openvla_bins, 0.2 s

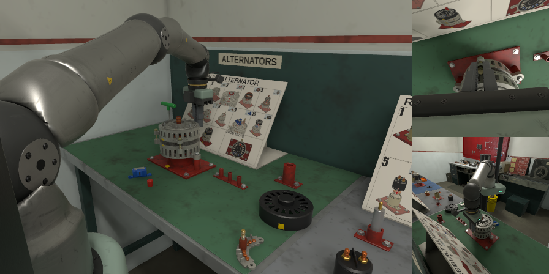R -26 -49 1001, 1 95 32, 59 26 -77, 9. Base. Camera 404, -1 -95 -32

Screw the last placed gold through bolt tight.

129 128 126 129 193 151 27 128 128 128
